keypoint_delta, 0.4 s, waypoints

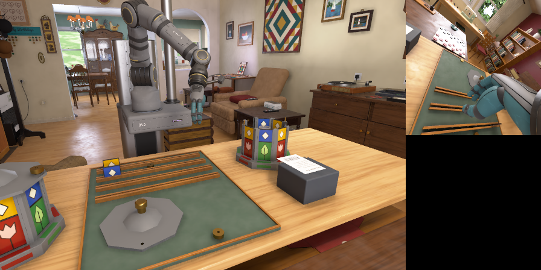R -17 201 764, 0 100 -4, -19 -4 -98, 18, tips 13 24 104, 18 55 106, 4 55 105. Base. Camera 381, -1 32 95, 100 2 0

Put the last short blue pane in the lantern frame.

R369542418488499511512501501t500499500i499500500m500500500 B500500500
